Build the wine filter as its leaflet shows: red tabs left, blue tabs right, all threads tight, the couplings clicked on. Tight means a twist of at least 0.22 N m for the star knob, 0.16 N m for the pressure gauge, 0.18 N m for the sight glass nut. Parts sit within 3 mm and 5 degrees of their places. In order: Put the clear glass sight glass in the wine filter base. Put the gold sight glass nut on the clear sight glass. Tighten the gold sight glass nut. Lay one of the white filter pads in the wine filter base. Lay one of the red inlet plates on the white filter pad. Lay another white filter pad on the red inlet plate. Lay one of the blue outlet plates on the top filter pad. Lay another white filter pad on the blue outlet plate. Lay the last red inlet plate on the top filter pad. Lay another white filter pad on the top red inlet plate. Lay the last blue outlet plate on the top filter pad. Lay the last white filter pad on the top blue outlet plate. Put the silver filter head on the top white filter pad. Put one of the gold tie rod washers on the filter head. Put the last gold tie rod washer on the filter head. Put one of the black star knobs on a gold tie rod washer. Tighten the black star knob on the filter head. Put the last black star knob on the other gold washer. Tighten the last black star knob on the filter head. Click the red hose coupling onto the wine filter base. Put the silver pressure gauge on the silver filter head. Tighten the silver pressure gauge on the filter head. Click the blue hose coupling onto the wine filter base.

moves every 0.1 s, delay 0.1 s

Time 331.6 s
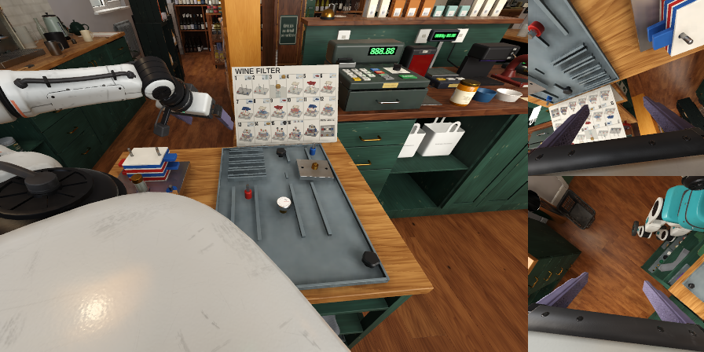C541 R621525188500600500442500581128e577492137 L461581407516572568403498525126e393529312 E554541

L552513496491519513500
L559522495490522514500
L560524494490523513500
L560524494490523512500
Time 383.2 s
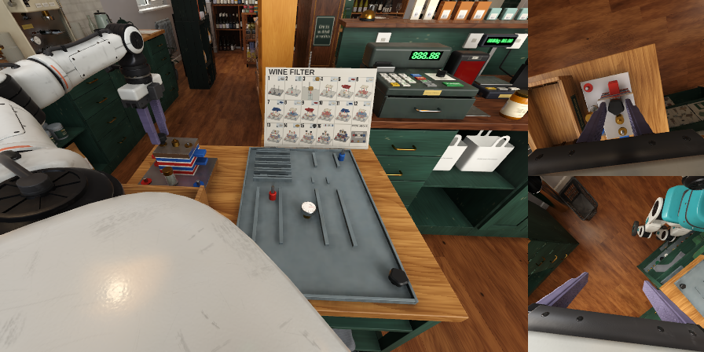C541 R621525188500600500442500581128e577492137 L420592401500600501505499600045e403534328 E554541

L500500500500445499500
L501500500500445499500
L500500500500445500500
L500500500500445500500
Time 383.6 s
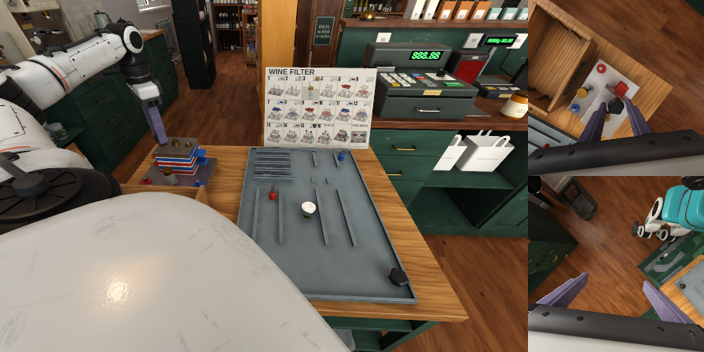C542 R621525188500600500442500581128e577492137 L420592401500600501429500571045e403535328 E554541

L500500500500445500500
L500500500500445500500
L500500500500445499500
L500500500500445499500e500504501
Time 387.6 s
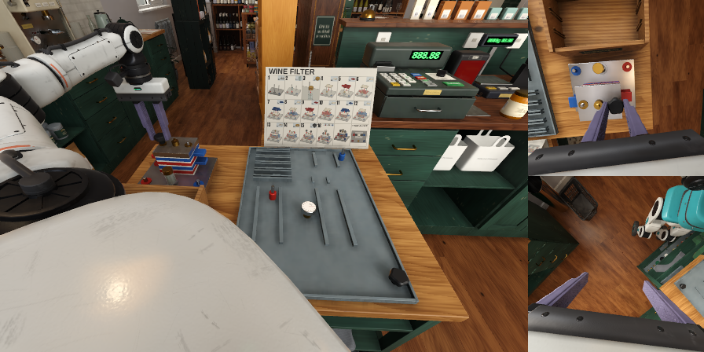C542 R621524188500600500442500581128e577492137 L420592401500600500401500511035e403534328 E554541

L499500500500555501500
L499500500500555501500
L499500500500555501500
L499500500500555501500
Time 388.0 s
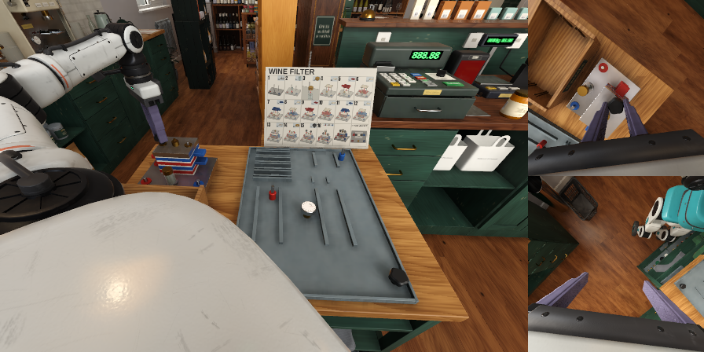C541 R621524188500600500442500581128e577492137 L420592401500600500441500581035e403534328 E554541

L499500500501555501500
L499500500501555501500e498503498
L499500500501555501500
L499500500501555500500
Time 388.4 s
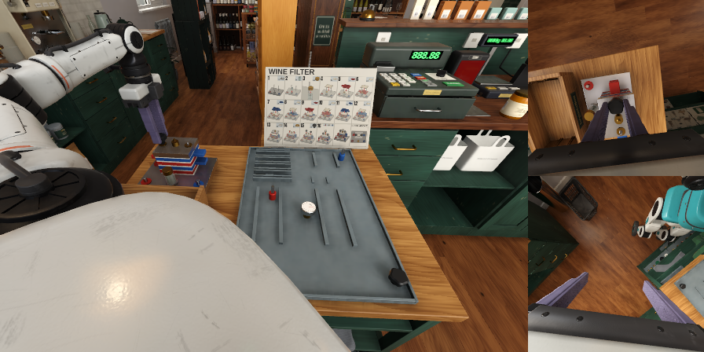C542 R621525188500600500442500581128e577492137 L420592401500600500519500598035e403535328 E554541

L499500500501555500500
L499500500501555500500
L499500501501555500500
L499500501501555500500
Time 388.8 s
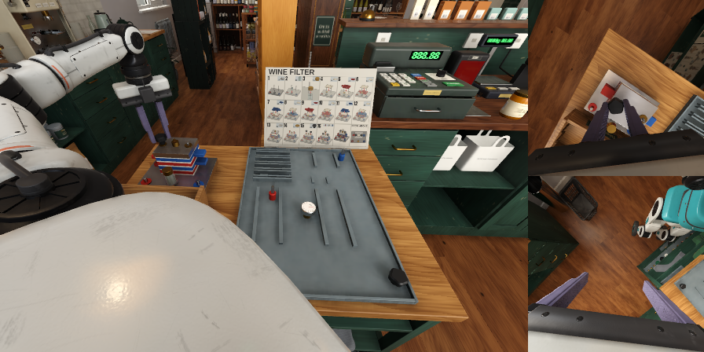C542 R621525188500600500442500581128e577492137 L420592401500600500585500552035e403534328 E554541

L499500501501552500510
L499500501500533500500
hold
hold
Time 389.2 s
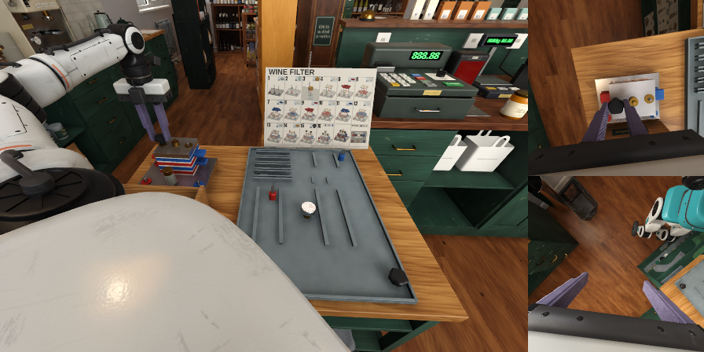C541 R621525188500600500442500581128e577492137 L420593401500600499600500494035e403534328 E554541

L500500501501500500500e499505500
L501500500e499504499
hold
hold
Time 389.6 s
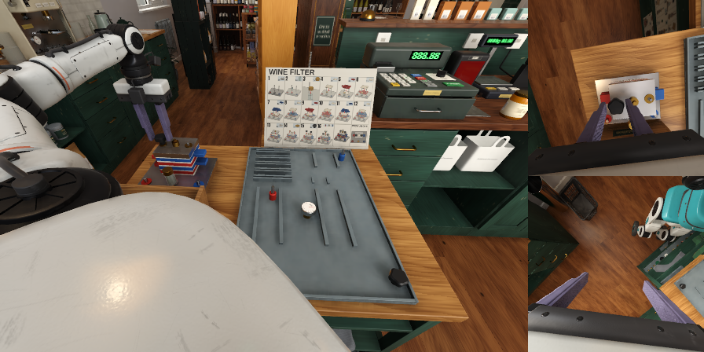C542 R621525188500600500442500581128e577492137 L420593401500600500600500494045e403535328 E554541

hold
hold
L500500500500477500500
L500500500500453500500
L500500500500445499500
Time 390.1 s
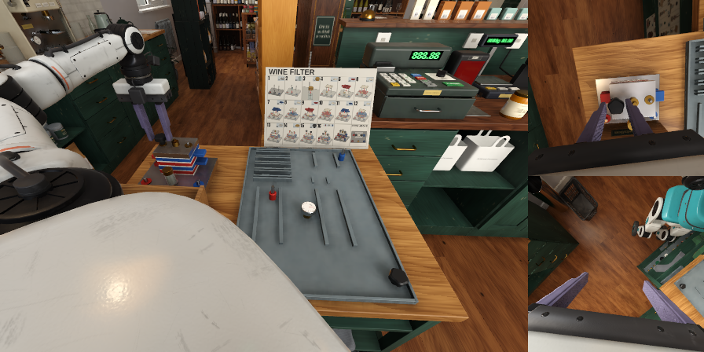C542 R621525188500600500442500581128e577492137 L420592401500600500600500508045e403535328 E554541

L500500500500445499500
L500500500500445500500
L500500500500445500500
L500500500500445500500e500502500
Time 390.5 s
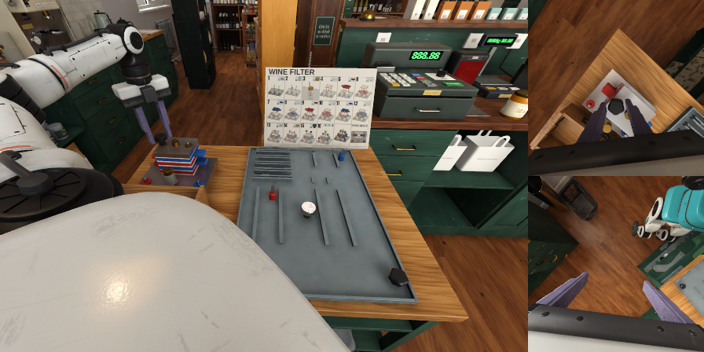C541 R621525188500600500442500581128e577492137 L420592401500600500562500579045e403534328 E554541

L500500500500445500500
L500500500500445500500
L500500500500445500500
L500500499500445500500
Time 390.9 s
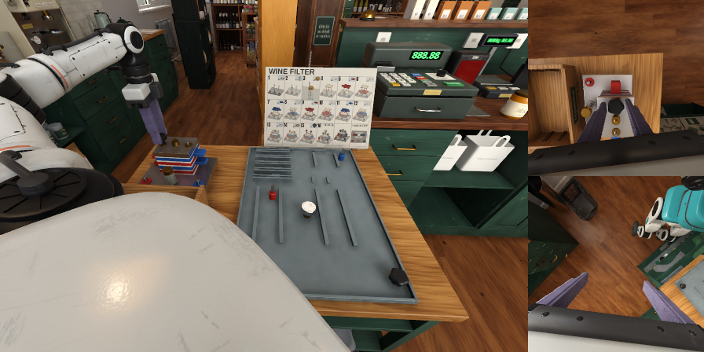C542 R621524188500600500442500581128e577492137 L420592401500600501484499599045e403534328 E554541

L500500500500445500500e500503500
L500500500500445499500
L500500500500445499500
L500500500500445500500
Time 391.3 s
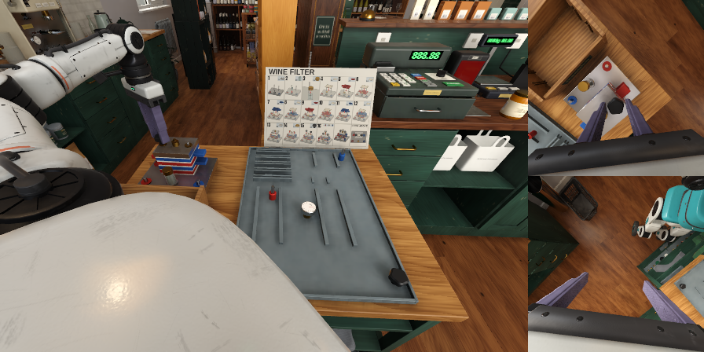C541 R621525188500600500442500581128e577492137 L420592401500600501416500555045e403535328 E554541

L500500500500445500500
L500500500500445500500
L500500500500445499500
L500500500500445499500e500504501
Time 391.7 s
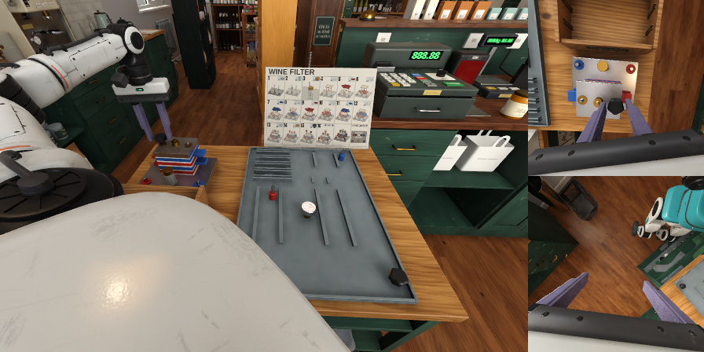C541 R621525188500600500442500581128e577492137 L420592401499600500403500475045e403534328 E554541

L500500500500445500500
L501500500500445500500
L500500500500445500500
L500500500500445500500
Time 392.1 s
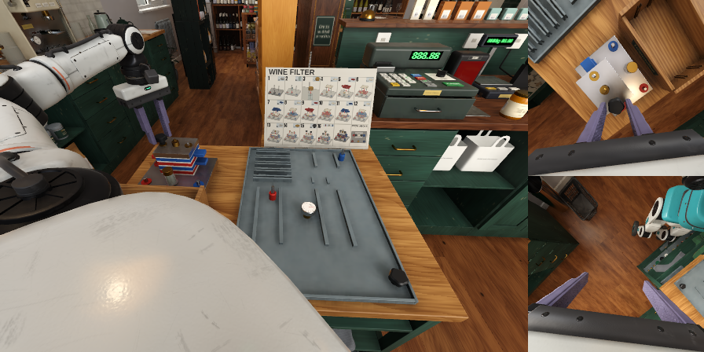C542 R621525188500600500442500581128e577492137 L420593401500600500453500412045e403535328 E554541

L500500500500445500500
L500500500501445499500
L500500500501445499500
L500500500500445500500e500503500
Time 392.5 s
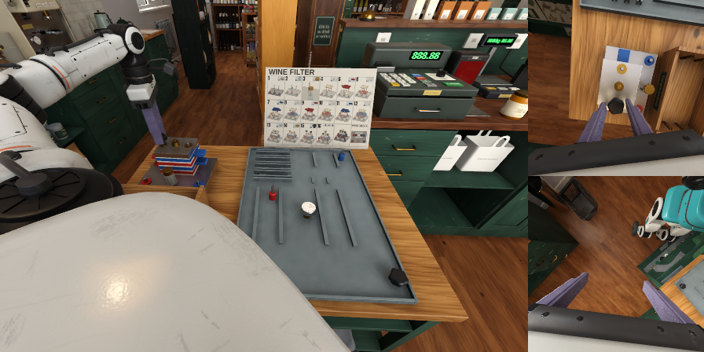C542 R621525188500600500442500581128e577492137 L420593401500600500533500406045e403534328 E554541

L500500500500449500460
L500500500500468500460
L500500500500489500460
L500500500500498500463
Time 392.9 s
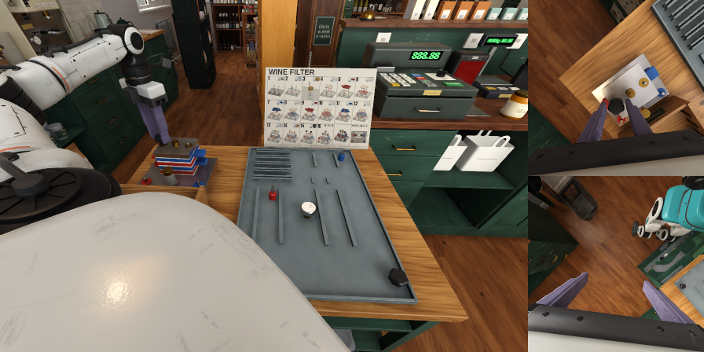C542 R621525188500600500442500581128e577492137 L420593401500600500585500448037e403535328 E554541

L500500501500500500500
hold
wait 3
L500500501500523500500
L500500501500546500500
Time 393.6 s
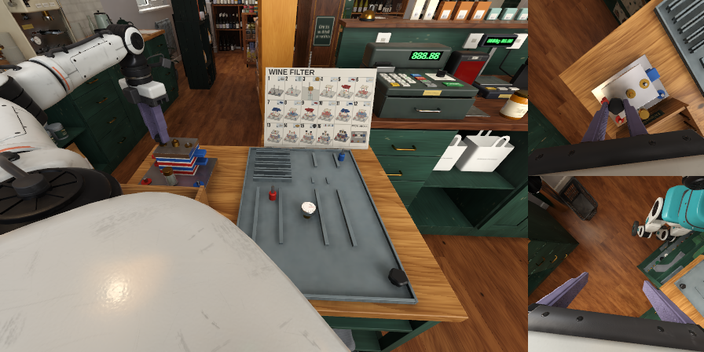C541 R621525188500600500442500581128e577492137 L420593401500600500584500446034e403535328 E554541

L500500501500555500500
L500500501500556500500
L500500500500556500500
L500500500500556500500e500504501
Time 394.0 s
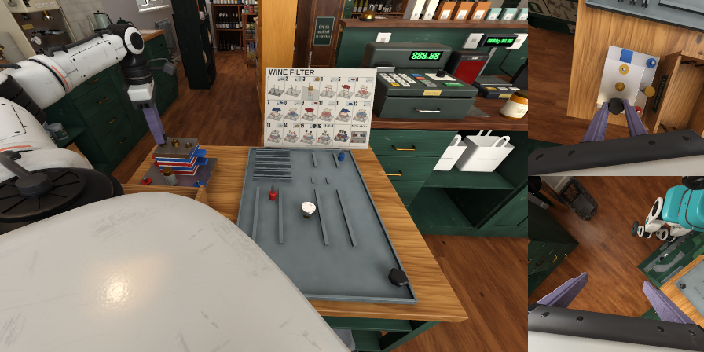C541 R621525188500600500442500581128e577492137 L420593401500600500519500402034e403534328 E554541

L500500500500556500500
L500500500500555500500
L500500500500555500500
L500500500500555500500
